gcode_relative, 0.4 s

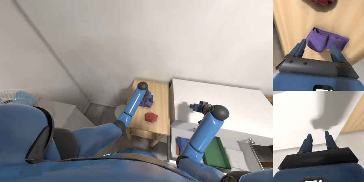R 507 -342 456, 59 -1 -81, 1 100 0, 44. L 560 8 347, 12 -21 -97, -8 97 -22, 82. Base. Head 11 52. Camera 104 15 1054, 61 12 -78, 20 -98 0

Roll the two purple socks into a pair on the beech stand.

T2 G91 G1 X0.5 Y-2.2 Z-4.0 A9.8 B-0.4 C1.0 S85.1
